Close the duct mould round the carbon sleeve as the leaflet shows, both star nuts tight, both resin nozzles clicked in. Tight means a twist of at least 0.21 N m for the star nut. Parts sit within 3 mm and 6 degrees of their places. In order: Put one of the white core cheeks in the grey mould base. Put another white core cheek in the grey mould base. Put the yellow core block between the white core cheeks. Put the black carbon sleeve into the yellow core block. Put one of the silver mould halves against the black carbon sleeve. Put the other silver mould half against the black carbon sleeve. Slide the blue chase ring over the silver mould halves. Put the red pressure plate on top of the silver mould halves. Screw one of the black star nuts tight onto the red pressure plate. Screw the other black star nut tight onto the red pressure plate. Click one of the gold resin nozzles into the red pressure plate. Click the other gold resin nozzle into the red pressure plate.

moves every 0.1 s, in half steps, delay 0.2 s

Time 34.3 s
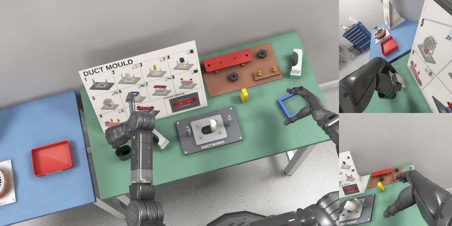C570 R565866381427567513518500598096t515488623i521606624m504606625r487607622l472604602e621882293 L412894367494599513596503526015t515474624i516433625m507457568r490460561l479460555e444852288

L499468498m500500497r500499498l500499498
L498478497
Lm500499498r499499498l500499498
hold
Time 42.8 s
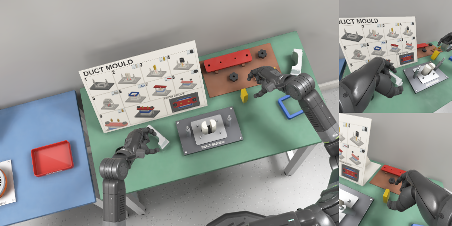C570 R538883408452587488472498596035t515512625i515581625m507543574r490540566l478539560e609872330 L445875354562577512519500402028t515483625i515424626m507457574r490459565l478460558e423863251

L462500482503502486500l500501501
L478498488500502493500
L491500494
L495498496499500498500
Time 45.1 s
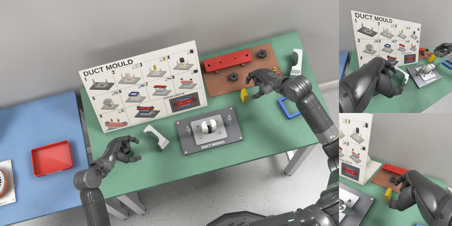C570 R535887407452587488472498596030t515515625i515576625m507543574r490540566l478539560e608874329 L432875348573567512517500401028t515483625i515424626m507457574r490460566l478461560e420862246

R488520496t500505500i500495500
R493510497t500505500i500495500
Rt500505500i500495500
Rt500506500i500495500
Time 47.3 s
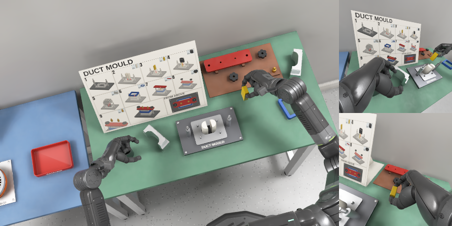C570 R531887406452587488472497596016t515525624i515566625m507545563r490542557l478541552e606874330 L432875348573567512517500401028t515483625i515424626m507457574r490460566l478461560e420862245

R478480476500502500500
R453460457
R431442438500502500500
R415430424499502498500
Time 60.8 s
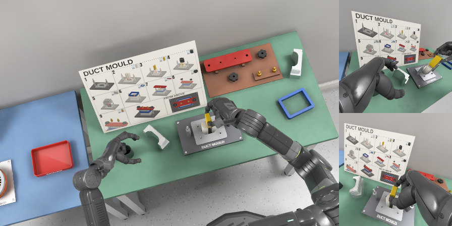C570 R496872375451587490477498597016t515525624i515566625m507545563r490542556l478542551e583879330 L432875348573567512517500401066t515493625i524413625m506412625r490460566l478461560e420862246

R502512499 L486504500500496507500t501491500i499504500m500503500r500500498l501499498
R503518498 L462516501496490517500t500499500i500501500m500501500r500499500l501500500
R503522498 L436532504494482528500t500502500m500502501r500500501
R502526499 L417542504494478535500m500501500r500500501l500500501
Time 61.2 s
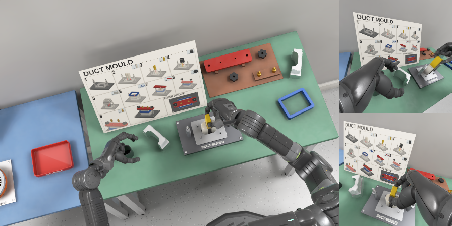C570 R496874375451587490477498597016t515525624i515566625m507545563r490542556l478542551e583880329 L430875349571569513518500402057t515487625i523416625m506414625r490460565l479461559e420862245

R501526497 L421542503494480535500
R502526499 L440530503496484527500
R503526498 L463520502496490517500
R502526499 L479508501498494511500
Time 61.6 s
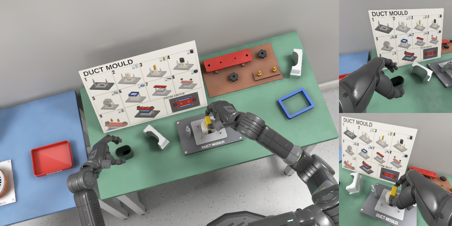C570 R496879375451587490477498597016t515525624i515566625m507545563r490542556l478542551e585881326 L414884350553583518531501405060t515490625i524416625m506416625r490460566l479461560e418859244

R502526499 L491502501
R502526499 L496500501
R503526498
R502524499
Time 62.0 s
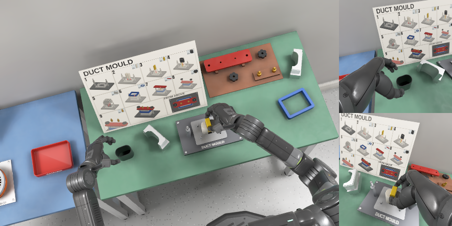C570 R496885375451587490477498597016t515525624i515566625m507545563r490542556l478542551e586883324 L410886350547586519534502406060t515491625i524416625m506416625r490460566l479461560e417858244

R502520499
R502514499
R502508499
hold
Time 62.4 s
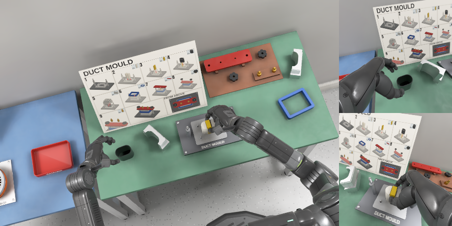C570 R496890375451587490477498597016t515525624i515566625m507545563r490542556l478542551e588884321 L409886350547586519534502406060t515491625i524416625m506416625r490460566l479461560e417858245

hold
Rt502519495i503485496r500501500
hold
hold
L504498499
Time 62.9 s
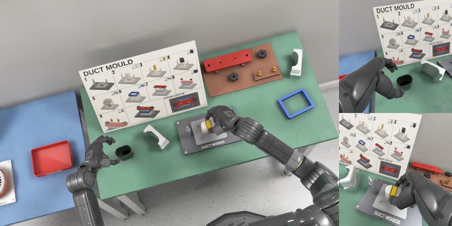C570 R496891375451587490477498597016t515525624i515566625m507545563r490542556l478542551e588884321 L409886350547586519534502406060t515491625i524416625m506416625r490460566l479461560e417858245

hold
hold
hold
Rt501513497i501488497 L508510502t500498500i500503500m500503500
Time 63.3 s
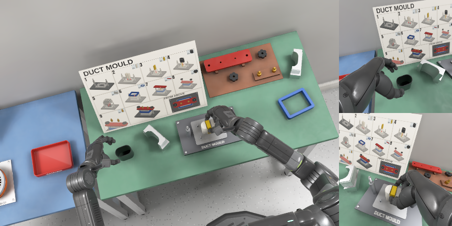C570 R496891375451587490477498597015t515525624i516567625m507545563r490543556l478542551e588884321 L410886350547586519534502406060t515491625i524416625m506416625r490460566l479461560e417859245

R502498499t500505499i500496499 L515522505501498502500t500495500i500505500m500505500
Rt500499500i500501500 L522534507
Rt500499500 L524534508500498500500t500496500i500505500m500505500
R503498501t500498500i500502500 L523534506498498501500t500496500i500505500m500505500
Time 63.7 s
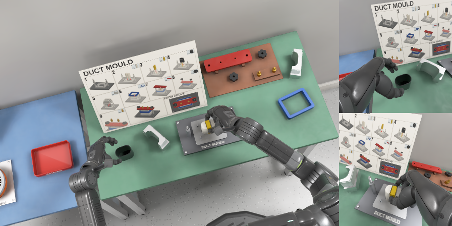C570 R496891375451587490477498597016t515525624i516567625m507545563r490543556l478542551e588884321 L411889351546587519535502406054t515488625i524419625m506419625r490460566l479461560e418860245

R503494501t500498500i500502500 L518530505t500496500i500505500m500505500
R502474499t500494500i500506500m500500502r500499501l500499501 L514520503500498500500t500496500i500505500m500505500
R504450499i500506500m500499506r500499502 L510512501t500496500i500505500m500505500
R517422501499498506500t500496500r500498506l501498505 Lt500496500i500505500m500505500
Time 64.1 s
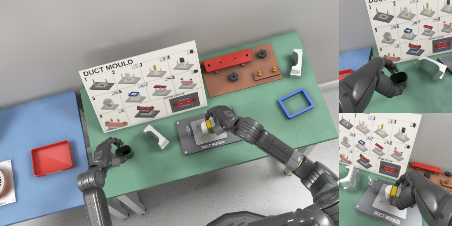C570 R496890375451587490477498597020t515522624i516570625m507545563r490543556l478542551e588884321 L415896352546587519536502407044t515483625i524425626m506425625r490460566l479461560e421863245

R537412502498496511500m499500506r500499504l501499504 L502498499501500502500t500495500i500505500m500505500
R581436507495494515500m499500506l501498504 Lt500495500i500506500m500505500
R621474510494494516500r500498503l501499503 Lt500497500i500502500m500501500
R646500512494494516500i499500500r500498503 Lt500492498i499503499m500503499r500500499l500500499
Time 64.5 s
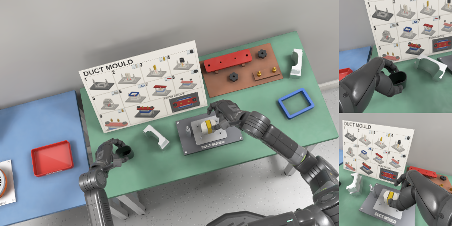C570 R500876375447584489476498597027t515518624i516575625m506544570r490541561l479540555e588882325 L416897353546587520536502407035t515480625i524430626m506430625r490460566l479461560e421864245

R649504513494494516500r500499503l500500502 Lt501486497i499505498m500505498r500500497l500500497
R649502513494494516500r500500502 Lt501484496i499507498m500506497l501500497
R642502513495494518500l500500501 Lt501484497i499509498m500508497r500500497
R639502512495494518500r500501502l500500501 L500494500r500500497l501499498
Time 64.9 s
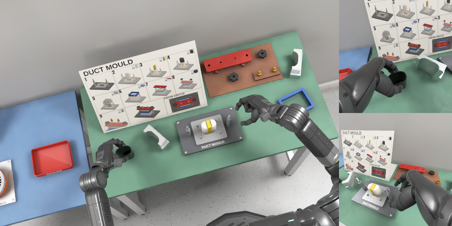C570 R528875378439578483472499596027t515517624i515576625m506544574r490539564l479539558e611879318 L416897352546587520536502407034t515479624i524430625m506430625r490460564l479461558e421864245

R634504511494494516500e559480445 L500490500t501485497l501500498
R611502509496494512500 L500480500r500500497l500500498
R581502507497496509500 L499474498r500500497l500500498
R548500504 L497466499
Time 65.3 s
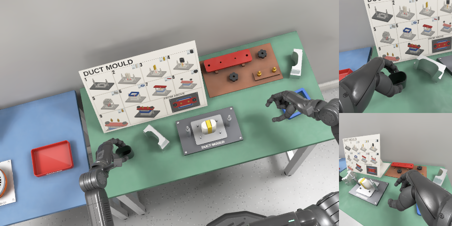C570 R555875380432570478469500595027t515517624i515576625m506544574r490540566l479539559e629874306 L416896353546587520536502407033t515479624i524431625m506431625r490460561l479460555e421863245

R527500501498498504500 L499470498r500499497l500499498
R512500500 L499480498
R504500499
R502498499 Lr499499499l500499499
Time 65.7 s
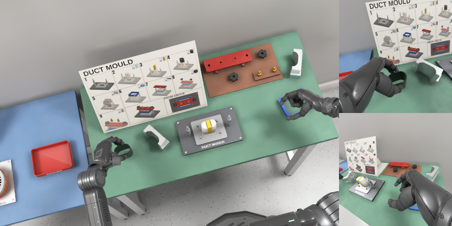C570 R564876381430567476467499594027t515517624i515576625m506544574r490540566l479539559e632873302 L416891352545587520536502407033t515479624i524431625m506431625r490460558l479460553e420862245

L500498500
hold
Lr500499499l500499499
hold
hold
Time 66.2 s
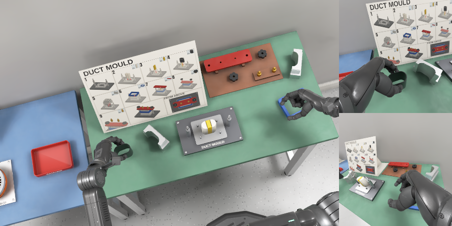C570 R565876381430567475467500594027t515517624i515576625m506544574r490540566l479539559e632873302 L416890353546587520536502407033t515479624i524431625m506431625r490458556l478458551e420862245

hold
R498498501 L497498499
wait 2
R499500498
hold
L499500498
L511496495
L530492490
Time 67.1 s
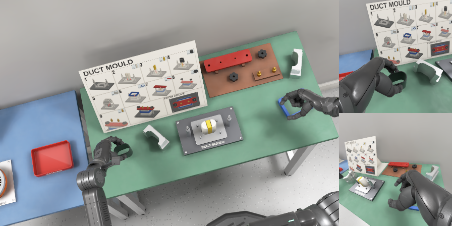C570 R564876381430567475467500594027t515517624i515576625m506544574r490540566l479539559e632873302 L416890353546587520536502407033t515479624i524431625m506431625r490458556l478458551e420862245

L560484482500502500500
L592478473500504500500
L617470467
L630468468499504498500
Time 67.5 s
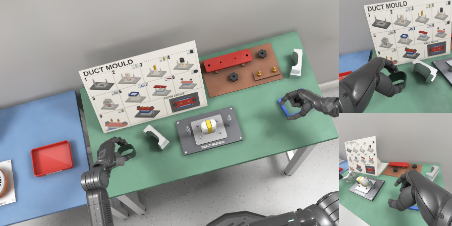C570 R564876381430567475467500594027t515517624i515576625m506544574r490540566l479539559e632873302 L421889351546587520536502407033t515479624i524431625m506431625r490458556l478458551e420863243

L634466479499506498500
L635466496499506498500
L633464514499506498500
L627462534
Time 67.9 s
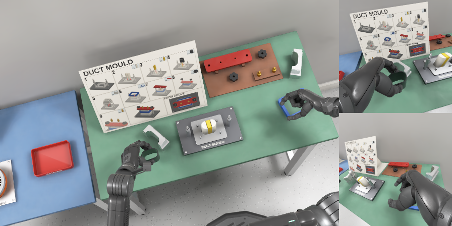C570 R564876381430567475467499594027t515517624i515576625m506544574r490540566l479539559e632873302 L446883346546587518533502406033t515479624i524431625m506431625r490458556l478458551e422866239

L618464557500506500500
L609466577500506500500
L600466588500506500500
L590468592e558474608
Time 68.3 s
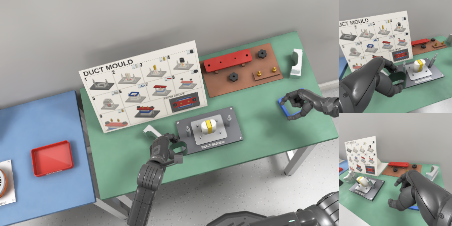C570 R565876381430567476467499594027t515517624i515576625m506544574r490540566l479539559e632873302 L471876351547587517531502405033t515479624i524431625m506431625r490458556l478458551e430870253

L578472583502504499500
L559480565
L538494540
L519508521
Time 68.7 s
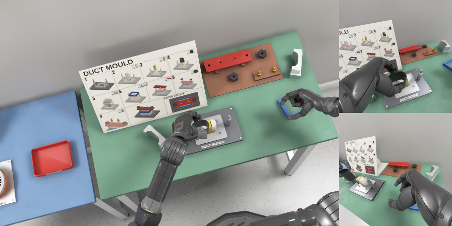C570 R565876382430567475467500594027t515517624i515576625m506544574r490540566l479539559e632873302 L490870369548587515527502404033t515479624i524431625m506431625r490458556l478458551e441866275

L507516507500500500500
L501516502
L499510498
L497506499
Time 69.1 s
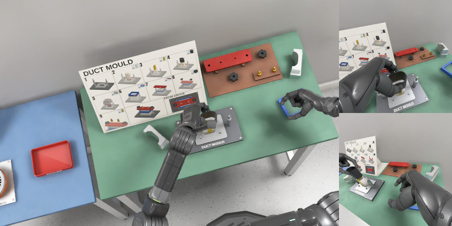C570 R565876381430567475467500594027t515517624i515576625m506544574r490540566l479539559e632873302 L495871375548587515527502404033t515479624i524431625m506431625r490458556l478458551e446864280

hold
L499502498
hold
Lt502484496m499507498r500499500
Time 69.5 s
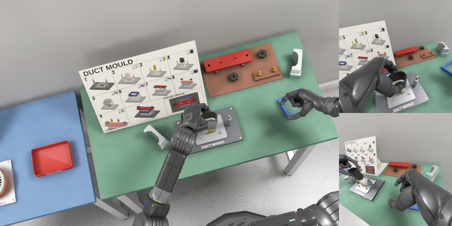C570 R565876381430567475467500594027t515517624i515576625m506544574r490540566l479539559e632873302 L495873375548587514526502404033t515479624i524431625m506431625r490458556l478458551e447865279

hold
hold
hold
hold
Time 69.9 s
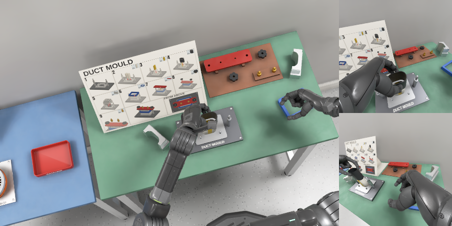C570 R565876381430567475467500594027t515517624i515576625m506544574r490540566l479539559e632873302 L495873375548587515526502404033t515479624i524431625m506431625r490457556l478458551e447865279

Rt500497501i501505501m500500505
Rt500488501i502513501m499505523
Rt500478500i505522500m499528544
Rt500475498i505521499m499552545
Rt500481497i506516498m501552528
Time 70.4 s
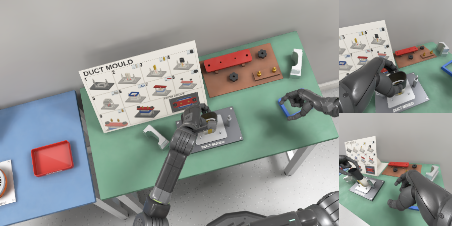C570 R565876381430567475467500594033t515514625i516581626m506543581r490540566l479539559e632873302 L495873375548587515526502404033t515479624i524431625m506431625r490457556l478458551e447865279

Rt500490498i505509498m501538509
Rm501519500
hold
Ri500501500
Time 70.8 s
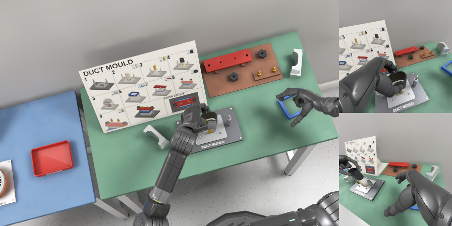C570 R565876381430567475467500594096t515489623i523604625m506598626r490540566l479539559e632873302 L495873375548587515526502404033t515479624i524431625m506431625r490457556l478458551e447865279

hold
hold
hold
R499496498i500499500m500499500 L498502497503502501500
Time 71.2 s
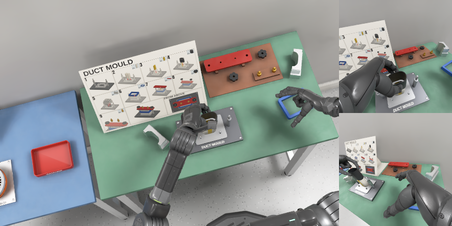C570 R565876381430567475467500594096t515488623i524606624m506606625r490540566l479539559e632873302 L495873375548587515526502404033t515479624i524431625m506431625r490457556l478458551e447865279

L497504495
R499494498 L495506496503502501500
L496504498
R499494498 L499506498t501485497
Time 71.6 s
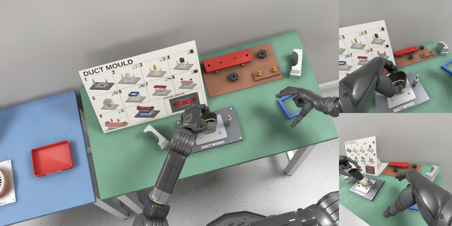C570 R565876381430567475467500594096t515488623i524605624m506606625r490540566l479539559e632873302 L495874375548587515526503403033t515479624i524431625m506431625r490457556l478458551e446866279

R497494499 L499506498
R497494499 L499506498
R498496501 L499508498
R507500515501504497500 L499514498
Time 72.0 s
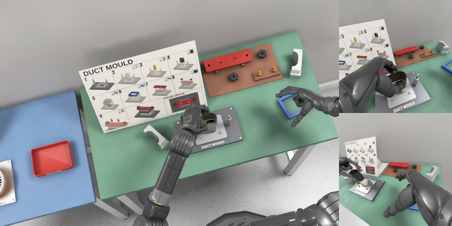C570 R564875382429567475467500594096t515488623i524605624m506606625r490540566l479539559e632872302 L495875375548587515525503403033t515479624i524431625m506431625r490457556l478458551e446866278

R517504537500510493500 L499522498
R532510568501518487500 L499526498
R541516593502526484500 L499528498
R548520607502530482500 L499526498
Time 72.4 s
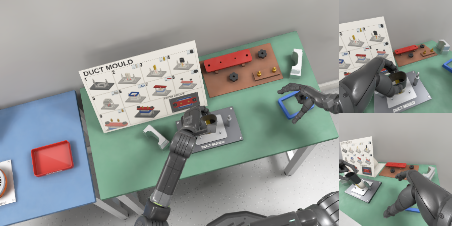C570 R567876387431569478471500596096t515488623i524605624m506606625r490540566l479539559e632872304 L495879375548587515525503403033t515479624i524431625m506431625r490457556l478458551e447867277

R550520613503532479500 L499528498
R551520615503532479500 L497528499
R552520617503532479500 L496528498
R550520610504532481500 L498526497
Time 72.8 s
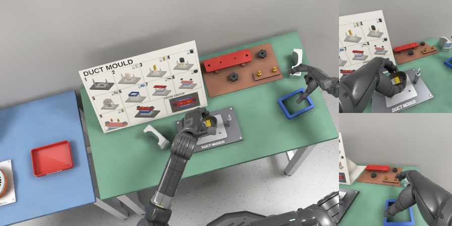C570 R577880408437577492490502599096t515488623i524605624m506606625r490540566l479539559e632867315 L495885375548587515525503403033t515479624i524431625m506431625r490457556l478458551e448870275

R546516601504530481500 L499526498
R536514581503524486500 L499522498
R525508557502516489500 L499516498
R515504533503510493500
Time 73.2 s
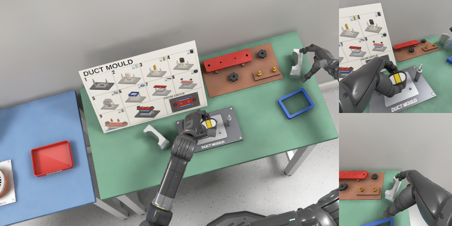C570 R587885430447584505510500600096t515488623i524605624m506606625r490540566l479539559e628862327 L495890375548587515525503403033t515479624i524431625m506431625r490457556l478458551e448871273

R506500517501506494500 L499502496
R503500508501504497500 L499500496
Lt500485497
R500498500
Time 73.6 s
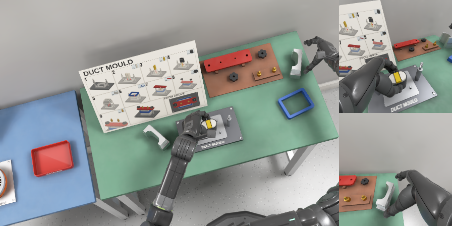C570 R590886437450586509516499599096t515488623i524605624m506606625r490540566l479539559e624860333 L495892375548587515525503403033t516479624i524431625m506431625r490457556l478458551e449872273

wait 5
R499494496
hold
hold
hold
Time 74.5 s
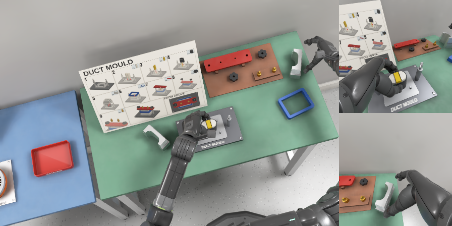C570 R590886438451587509517499599096t515488623i524605624m506606625r490540566l479539559e624860333 L495892375548587515525503403033t515479624i524431625m506431625r490457556l478458551e449872273

hold
hold
hold
hold
Lt499485497
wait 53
Lt498485497m501507498
hold
hold
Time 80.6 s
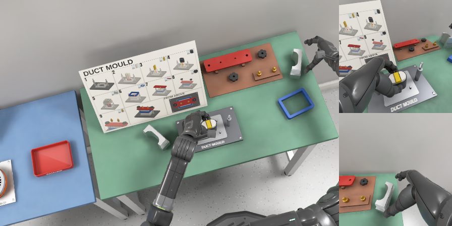C570 R590886438451587509517499599096t515488623i524605624m506606625r490540566l479539559e624860333 L495892375548587515525503403033t515479624i524431625m506431625r490457556l478458551e449872273

hold
hold
hold
hold
hold
hold
hold
Lt500485497m499507498
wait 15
Lt501485497
hold
hold
hold
hold
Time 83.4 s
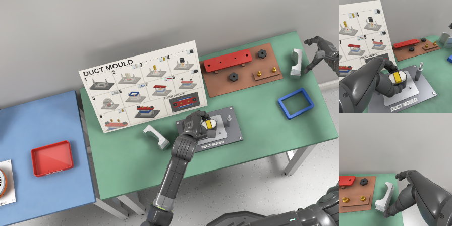C570 R590886438451587509517499599096t515488623i524605624m506606625r490540566l479539559e624860333 L495892375548587515525503403033t515479624i524431625m506431625r490457556l478458551e449872273

hold
R490510499
R484524501
R477534501
R477534501502502499500
R477534501
R479530501
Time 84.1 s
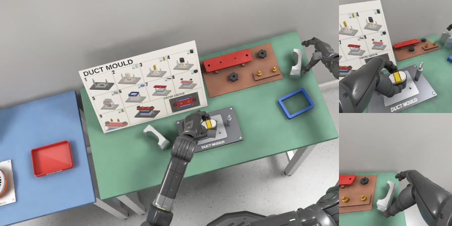C570 R588890438451587509516499599096t515488623i524605624m506606625r490540566l479539559e622862333 L495892375548587515525503403033t515479624i524431625m506431625r490457556l478458551e449872273

R487518502
R493508500
hold
hold
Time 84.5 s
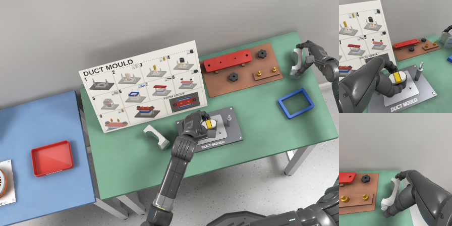C570 R584896439451587510517498598096t515488623i524605624m506606625r490540566l479539559e619864333 L495892375548587515525503403033t515479624i524431625m506431625r490457556l478458551e449872273

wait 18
Lt502485498
hold
hold
hold
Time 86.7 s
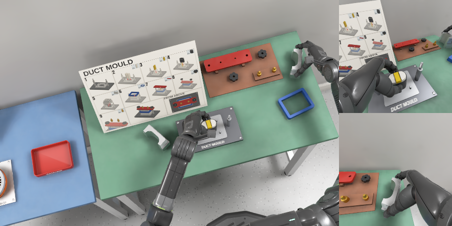C570 R583897439451587510517498598096t515488623i524605624m506606625r490540566l479539559e618865333 L495892375548587515525503403033t515479624i524431625m506431625r490457556l478458551e449872273

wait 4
Rt500509501i500492501m500495500 Lt500491498i500505499m500504499
Ri500491501m500494500 L499498498t500498500i500501500m500501500
Rt500508501i500492501m500494500 Lt500501500i500499500m500499500
Rt500499500i500494500m500494500 Lt500501500i500498500m500498500
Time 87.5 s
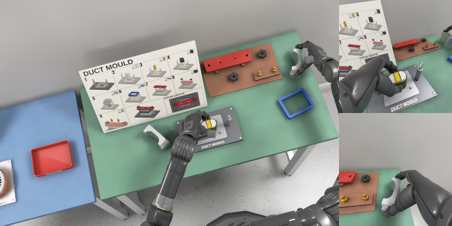C570 R583897439451587510517498598096t515489623i524603625m506605625r490540566l479539559e618865333 L495892375548587515525503403033t516479625i524431625m506431625r490457556l478458551e449872273

Ri500499500m500494500 L501498497t500502500i500498500m500498500
Rm500494500 L501494497t500502500i500497500m500497500
R499496496t500504501i500498500m500499500 L501474497t500506500i500493500m500493500r500501502l500501502
Rt500519502i499490501m500494500r500500498l500501499 L498450497502500499500t499505500i500493500m500493500r500503504l500501503
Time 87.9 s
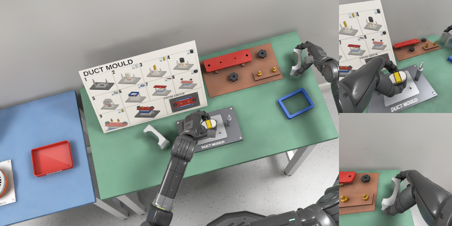C570 R583897439451587510517498598090t515492624i524596625m506597625r490540566l479539559e618865333 L495892375548587515525503403038t516481625i524429626m506429625r490457556l478458551e449872273

Rt501534502i499483502m500486500r500500497l501501498 L486420493501502494500t499503500r500502506l501502506
Rt501543499i499478501m500479499l501501497 L466410484501502490500r500501504l500501503e463470505
Ri499477501r500500497 L424434468503504486500r500500502l501502504
Rm500479498r500500497l500500498 L389472453502506484500r500500502l501501503
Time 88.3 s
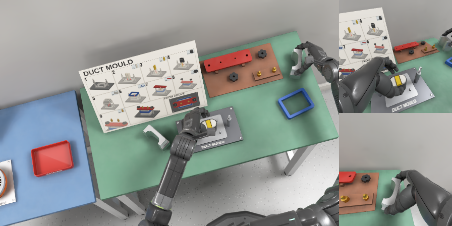C570 R583897439451587510517498598085t515496624i524596625m506596625r490540565l479539558e618865333 L495884375549586515525503403050t515486625i524422626m506422625r490460560l478459554e447870274

Rt502540498i498477500l500500498 L363498443502506482500l501501503
Rr500500497l500500498 L363500443502506482500r500500502
R499494498 L366500444502506482500r500500502l500500501
R499490498r500500497l500501498 L366500444501506483500r500500502l500500501
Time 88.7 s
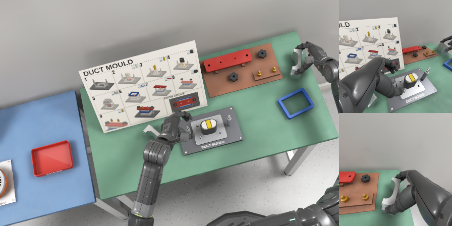C570 R584897439451587510517498598084t515497625i524596625m506596625r490540561l479540555e618864333 L476876367557580515522502403050t515486625i524421626m506421625r490460563l479461558e435867264

R499480498 L369500445501506483500r500500502
R499466498 L373500444501504483500t500499500
R501458497r499501498l500501498 L396498453500504486500
R502460496 L425500465501504490500
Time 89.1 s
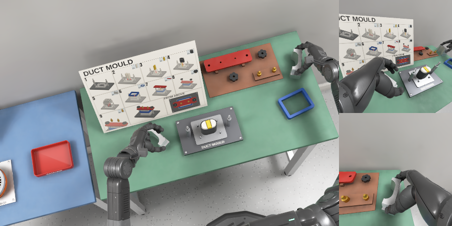C570 R583896439451587510517499598084t514497624i524595625m506596625r491540558l479541553e619864333 L450876356567573513519501402050t515486625i524421626m506421625r490460565l479461560e425865251

R501472497 L455500479501502494500
R502484499t503540498r500502499 L474500489
L486498493
hold
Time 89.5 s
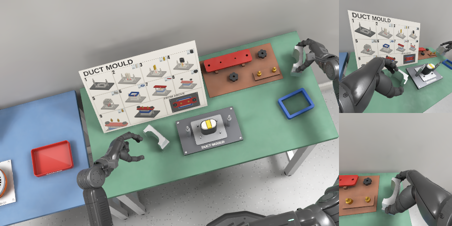C570 R583890439451587510517498598084t514497624i524596625m506596625r490541556l478542551e620863334 L434876349573568513517500401049t515485625i524421626m506421625r490460566l479461560e421863246

L497498495
hold
hold
hold
hold
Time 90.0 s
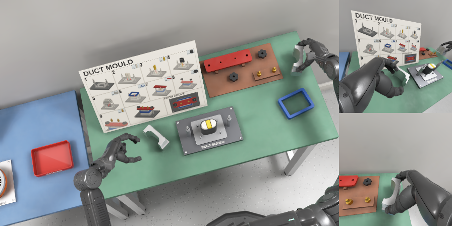C570 R584890439451587510517498598084t514497624i524596625m506596625r490543556l478542551e620862334 L432876349573568512517500401049t515485625i524421626m506421625r490460566l479461560e421863245

hold
L499498496
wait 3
R499470498500490500500t504540498
R493446497500476500500
R469428485500454500500
R435438466500438500500
R400458448500430500500
